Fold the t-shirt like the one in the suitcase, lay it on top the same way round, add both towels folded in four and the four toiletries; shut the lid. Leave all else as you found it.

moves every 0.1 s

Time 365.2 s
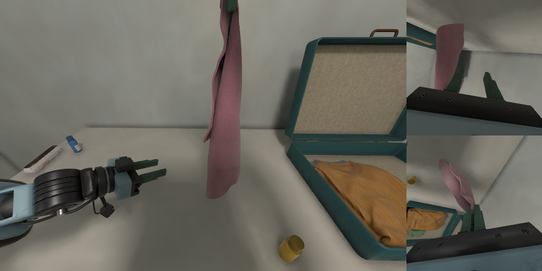C536 R511488330500590543432468566003e556489269 L468580320570535563433500574045e364563244 E500534

hold
hold
hold
hold
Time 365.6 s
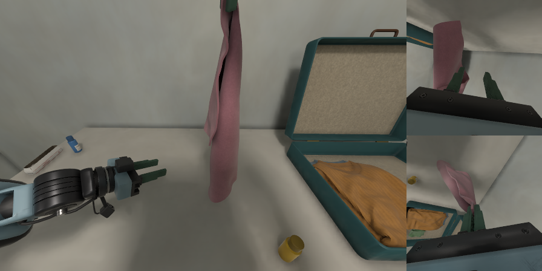C536 R511488330500590543432468566003e556489269 L468580320570535563433500574045e364563244 E500534

hold
hold
hold
hold
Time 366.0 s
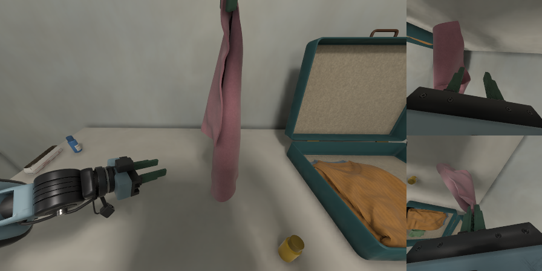C536 R511488330500590543432468566003e556489269 L468580320570535563433500574045e364563244 E500534

hold
hold
hold
hold
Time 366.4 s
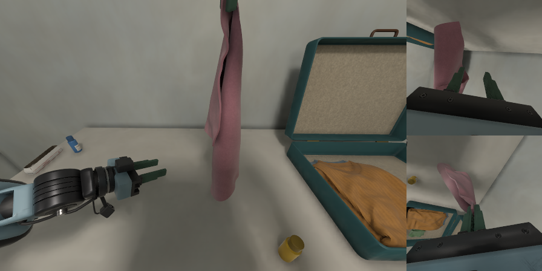C536 R511488330500590543432468566003e556489269 L468580320570535563433500574045e364563244 E500534

hold
hold
hold
hold
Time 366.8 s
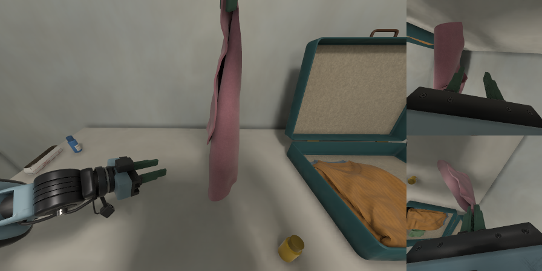C536 R511488330500590543432468566003e556489269 L468580320570535563433500574045e364563244 E500534

hold
hold
hold
hold
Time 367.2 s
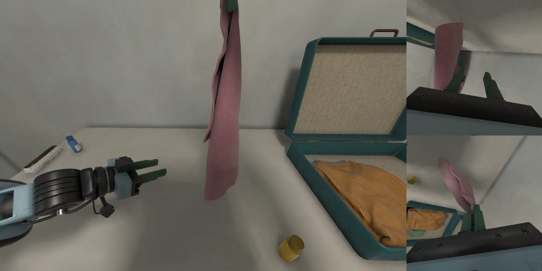C536 R511488330500590543432468566003e556489269 L468580320570535563433500574045e364563244 E500534

hold
hold
hold
hold
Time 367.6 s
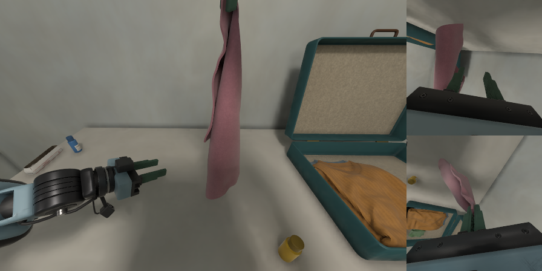C536 R511488330500590543432468566003e556489269 L468580320570535563433500574045e364563244 E500534

hold
hold
hold
hold
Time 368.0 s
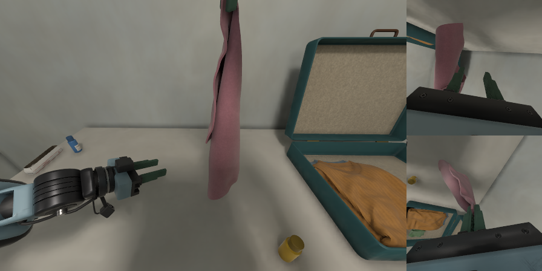C536 R511488330500590543432468566003e556489269 L468580320570535563433500574045e364563244 E500534

hold
hold
hold
hold
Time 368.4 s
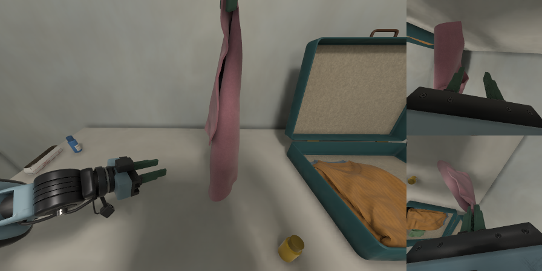C536 R511488330500590543432468566003e556489269 L468580320570535563433500574045e364563244 E500534

hold
hold
hold
hold
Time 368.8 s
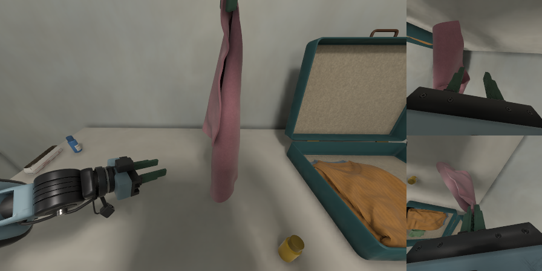C536 R511488330500590543432468566003e556489269 L468580320570535563433500574045e364563244 E500534

hold
hold
hold
hold
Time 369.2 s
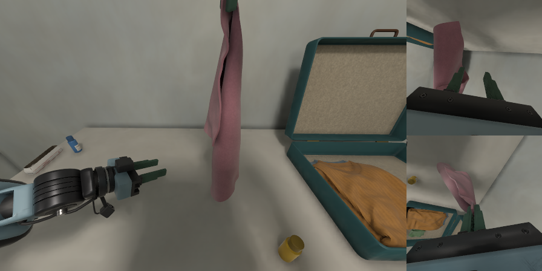C536 R511488330500590543432468566003e556489269 L468580320570535563433500574045e364563244 E500534

hold
hold
hold
hold
